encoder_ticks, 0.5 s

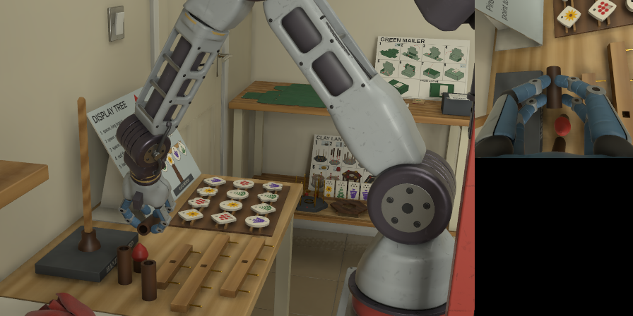R joints 6 32 119 112 -32 54, 814 -177 85, 19 -51 -84, -98 -4 -20, 5, tips 18 -12 144, 18 9 143, -18 19 146, -18 -19 146. Torso joints 385. Base. Camera 315 976 614, 25 -92 -30, -96 -27 2
2116,2411,3399,3328,1688,2667,5,18,-12,144,18,9,143,-18,19,146,-18,-19,146,385,0,0,2048

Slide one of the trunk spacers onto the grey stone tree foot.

2189,2306,3470,3234,1887,2844,4,18,-12,144,18,9,143,-18,9,143,-18,-9,143,385,0,0,2048
